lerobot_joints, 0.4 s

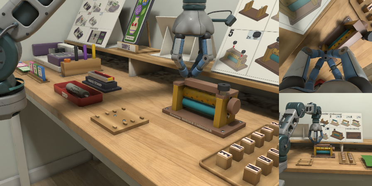R joints 16 7 38 59 1 83 159, 657 -238 120, 0 0 -100, -100 6 0, 20, tips 0 -19 156, 20 0 156, 0 20 157, -20 0 156. Torso joints 483. Base. Camera 87 -639 280, 65 69 -32, 73 -69 1
{"j1.pos": 16.1, "j2.pos": 7.2, "j3.pos": 38.0, "j4.pos": 58.6, "j5.pos": 1.4, "j6.pos": 83.4, "j7.pos": 158.9, "grip.pos": 13, "thumb_x.pos": 0.0, "thumb_y.pos": -18.9, "thumb_z.pos": 155.8, "index_x.pos": 19.8, "index_y.pos": 0.0, "index_z.pos": 155.7, "middle_x.pos": 0.0, "middle_y.pos": 20.3, "middle_z.pos": 156.7, "ring_x.pos": -19.6, "ring_y.pos": 0.0, "ring_z.pos": 156.0, "t1.pos": 482.5, "forward.pos": 0.0, "left.pos": 0.0, "turn_left.pos": 0.0}

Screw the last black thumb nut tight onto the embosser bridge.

{"j1.pos": 16.1, "j2.pos": 7.4, "j3.pos": 38.1, "j4.pos": 58.6, "j5.pos": 1.3, "j6.pos": 83.4, "j7.pos": 159.7, "grip.pos": 16, "thumb_x.pos": 0.0, "thumb_y.pos": -22.2, "thumb_z.pos": 156.1, "index_x.pos": 23.2, "index_y.pos": 0.0, "index_z.pos": 155.9, "middle_x.pos": 0.0, "middle_y.pos": 23.8, "middle_z.pos": 157.0, "ring_x.pos": -23.1, "ring_y.pos": 0.0, "ring_z.pos": 156.3, "t1.pos": 482.5, "forward.pos": 0.0, "left.pos": 0.0, "turn_left.pos": 0.0}
